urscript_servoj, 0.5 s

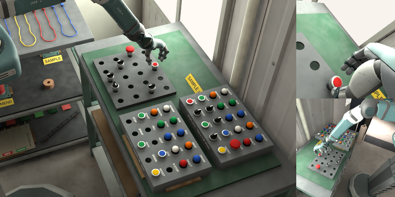R joints 0 83 66 -6 0, 728 17 81, 0 0 -100, 100 0 0, 41, tips 15 19 124, 21 75 126, 4 75 126. Torso joints 939. Camera -113 -1072 1276, 41 56 -72, 82 -58 2
servoj([-0.0029, 1.4491, 1.1569, -0.1061, -0.0016])
rq_move(146)
set_thumb([0.015, 0.019, 0.124])
set_index([0.021, 0.075, 0.126])
set_middle([0.004, 0.075, 0.126])
set_torso([0.939])

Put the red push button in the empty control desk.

servoj([-0.0031, 1.4999, 1.1115, -0.1143, -0.0005])
rq_move(152)
set_thumb([0.015, 0.022, 0.124])
set_index([0.021, 0.072, 0.126])
set_middle([0.004, 0.072, 0.126])
